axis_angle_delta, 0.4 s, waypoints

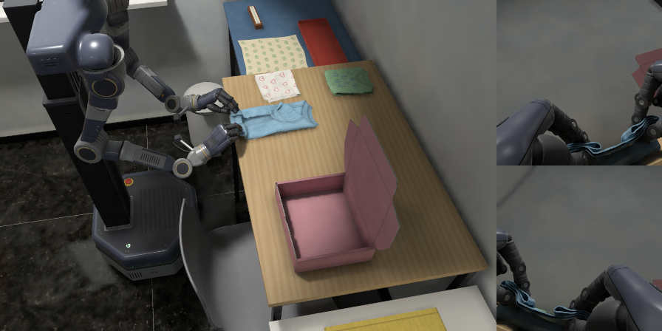R 445 -172 900, 81 48 -35, 39 1 92, 0, tips 16 35 125, 24 48 125, 7 48 126, -10 42 56, -22 42 51. L 447 -78 899, 81 -46 -35, -40 0 -92, 0, tips 15 -38 125, 24 -51 125, 6 -51 127, -10 -41 57, -22 -41 52. Base. Camera 318 -1222 1996, 10 62 -78, 99 -17 -1

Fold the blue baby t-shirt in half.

right position: 3.5 0.1 3.3; rotation: 0.01 1.00 -0.03 12.6; thumb: 0.5 4.5 -2.5; index: -0.8 -2.1 -1.1; middle: -0.4 -2.1 -1.5; ring: -0.1 0.0 0.0; little: 0.1 -0.1 0.0
left position: 3.5 0.1 3.2; rotation: 0.02 1.00 0.00 12.6; thumb: 0.7 -4.6 -2.7; index: -0.6 2.1 -1.1; middle: -0.3 2.3 -1.5; ring: -0.1 -0.2 -0.1; little: 0.0 0.0 0.0
base: 0.0 0.0 0.0
